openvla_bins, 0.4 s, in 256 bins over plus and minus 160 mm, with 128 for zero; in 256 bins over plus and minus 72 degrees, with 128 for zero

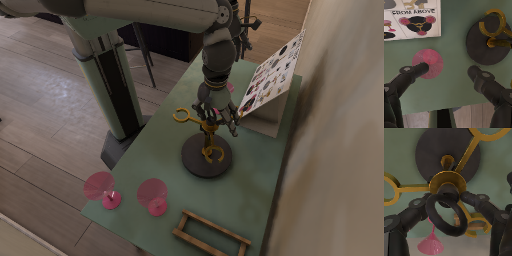R 59 -28 680, -1 60 80, 91 33 -24, 31, tips 0 -25 144, 23 79 144, 0 24 146, -23 86 142. L 136 -227 740, 18 75 63, -56 61 -57, 50, tips 0 35 145, 23 -99 132, 0 -33 146, -23 -102 129. Base. Camera 761, 1 -60 -80

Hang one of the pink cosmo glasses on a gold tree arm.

128 128 128 128 128 128 95 128 126 128 128 139 120 128 130 128 128 136 122 128 128 128 128 128 128 101 128 128 128 128 128 128 128 128 128 128 128 128 128 128 128
